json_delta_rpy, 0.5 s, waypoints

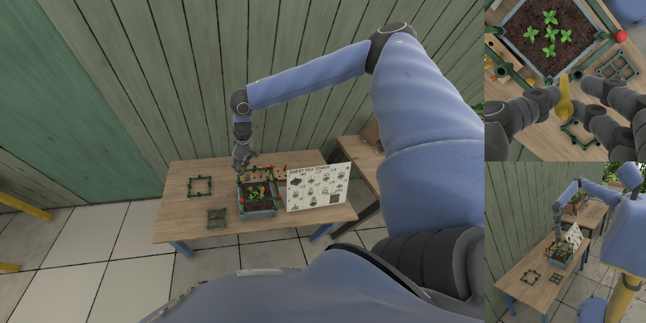R 633 -147 389, 0 -2 -100, -60 80 -2, 11, tips 0 -15 177, 15 25 178, -15 12 179. Base. Camera 134 -24 1036, 63 -15 -76, -23 -97 0

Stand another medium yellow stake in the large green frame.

{"arm": {"position": {"x": -11.6, "y": 20.2, "z": -12.6}, "rotation": {"roll": 0.2, "pitch": -0.2, "yaw": -0.2}, "grip": 0.00, "thumb": {"thumb_x": 0.0, "thumb_y": 8.9, "thumb_z": -3.3}, "index": {"index_x": 0.0, "index_y": -0.8, "index_z": -0.1}, "middle": {"middle_x": 0.0, "middle_y": -14.0, "middle_z": -5.7}}, "base": {"forward": -0.1, "left": -0.1, "turn_left": 0.0}}
